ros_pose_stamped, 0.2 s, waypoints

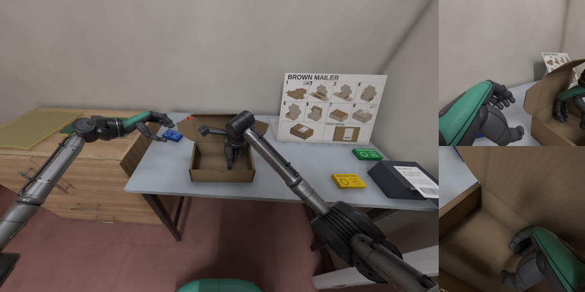R 525 -39 26, -28 2 -96, 96 0 -28, 43, tips 15 19 124, 21 79 126, 4 75 125, -13 76 122, -27 78 109. L 579 190 139, 4 -76 -65, -86 30 -41, 47, tips 15 -16 124, 21 -77 125, 4 -77 125, -13 -78 122, -27 -80 109. Base. Head 0 34. Camera 154 0 470, 73 0 -69, 0 -100 0
right_pose: {position: {x: 0.5251, y: -0.0385, z: 0.0261}, orientation: {x: -0.701, y: -0.699, z: 0.095, w: 0.106}}
right_gripper: {position: 0.0432}
right_thumb: {thumb_x: 0.0153, thumb_y: 0.0188, thumb_z: 0.1240}
right_index: {index_x: 0.0211, index_y: 0.0787, index_z: 0.1256}
right_middle: {middle_x: 0.0039, middle_y: 0.0753, middle_z: 0.1254}
right_ring: {ring_x: -0.0129, ring_y: 0.0758, ring_z: 0.1218}
right_little: {little_x: -0.0272, little_y: 0.0776, little_z: 0.1087}
left_pose: {position: {x: 0.5794, y: 0.1902, z: 0.1392}, orientation: {x: 0.458, y: -0.784, z: 0.372, w: 0.191}}
left_gripper: {position: 0.0467}
left_thumb: {thumb_x: 0.0147, thumb_y: -0.0157, thumb_z: 0.1241}
left_index: {index_x: 0.0209, index_y: -0.0774, index_z: 0.1252}
left_middle: {middle_x: 0.0036, middle_y: -0.0774, middle_z: 0.1250}
left_ring: {ring_x: -0.0126, ring_y: -0.0783, ring_z: 0.1217}
left_little: {little_x: -0.0275, little_y: -0.0800, little_z: 0.1093}
base: {forward: 0.0000, left: 0.0000, turn_left: 0.000}
head: {pan: -0.002, tilt: 0.601}

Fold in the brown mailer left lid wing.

right_pose: {position: {x: 0.5217, y: -0.0399, z: 0.0118}, orientation: {x: -0.698, y: -0.697, z: 0.115, w: 0.117}}
right_gripper: {position: 0.0456}
right_thumb: {thumb_x: 0.0154, thumb_y: 0.0188, thumb_z: 0.1240}
right_index: {index_x: 0.0216, index_y: 0.0812, index_z: 0.1266}
right_middle: {middle_x: 0.0047, middle_y: 0.0770, middle_z: 0.1256}
right_ring: {ring_x: -0.0129, ring_y: 0.0756, ring_z: 0.1218}
right_little: {little_x: -0.0271, little_y: 0.0775, little_z: 0.1087}
left_pose: {position: {x: 0.5951, y: 0.1850, z: 0.1412}, orientation: {x: 0.495, y: -0.740, z: 0.382, w: 0.247}}
left_gripper: {position: 0.0468}
left_thumb: {thumb_x: 0.0147, thumb_y: -0.0157, thumb_z: 0.1242}
left_index: {index_x: 0.0208, index_y: -0.0776, index_z: 0.1252}
left_middle: {middle_x: 0.0037, middle_y: -0.0775, middle_z: 0.1250}
left_ring: {ring_x: -0.0126, ring_y: -0.0786, ring_z: 0.1214}
left_little: {little_x: -0.0275, little_y: -0.0802, little_z: 0.1093}
base: {forward: 0.0001, left: 0.0000, turn_left: 0.000}
